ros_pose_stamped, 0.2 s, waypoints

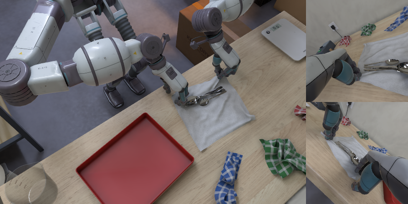R 653 -74 870, 0 0 -100, 98 21 0, 36, tips 21 30 153, 30 86 155, 6 86 154. L 699 136 892, 1 -1 -100, -91 -42 0, 0, tips 19 -51 153, 31 -58 153, 7 -63 155. Base. Camera 1067 -472 1790, -41 29 -87, 58 81 0
right_pose: {position: {x: 0.6530, y: -0.0739, z: 0.8703}, orientation: {x: -0.628, y: -0.778, z: -0.002, w: 0.000}}
right_gripper: {position: 0.0360}
right_thumb: {thumb_x: 0.0215, thumb_y: 0.0296, thumb_z: 0.1531}
right_index: {index_x: 0.0296, index_y: 0.0860, index_z: 0.1546}
right_middle: {middle_x: 0.0060, middle_y: 0.0861, middle_z: 0.1544}
left_pose: {position: {x: 0.6993, y: 0.1356, z: 0.8924}, orientation: {x: 0.841, y: -0.541, z: 0.005, w: 0.001}}
left_gripper: {position: 0.0000}
left_thumb: {thumb_x: 0.0194, thumb_y: -0.0509, thumb_z: 0.1530}
left_index: {index_x: 0.0309, index_y: -0.0582, index_z: 0.1535}
left_middle: {middle_x: 0.0070, middle_y: -0.0631, middle_z: 0.1549}
base: {forward: 0.0000, left: 0.0000, turn_left: 0.000}

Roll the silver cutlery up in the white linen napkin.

right_pose: {position: {x: 0.6530, y: -0.0739, z: 0.8673}, orientation: {x: -0.628, y: -0.778, z: -0.001, w: 0.001}}
right_gripper: {position: 0.0335}
right_thumb: {thumb_x: 0.0215, thumb_y: 0.0316, thumb_z: 0.1531}
right_index: {index_x: 0.0296, index_y: 0.0840, index_z: 0.1546}
right_middle: {middle_x: 0.0060, middle_y: 0.0841, middle_z: 0.1544}
left_pose: {position: {x: 0.7004, y: 0.1351, z: 0.8921}, orientation: {x: 0.841, y: -0.541, z: 0.005, w: 0.001}}
left_thumb: {thumb_x: 0.0254, thumb_y: -0.0844, thumb_z: 0.1377}
left_index: {index_x: 0.0278, index_y: -0.0382, index_z: 0.1437}
left_middle: {middle_x: 0.0066, middle_y: -0.0506, middle_z: 0.1488}
base: {forward: 0.0001, left: 0.0000, turn_left: 0.000}
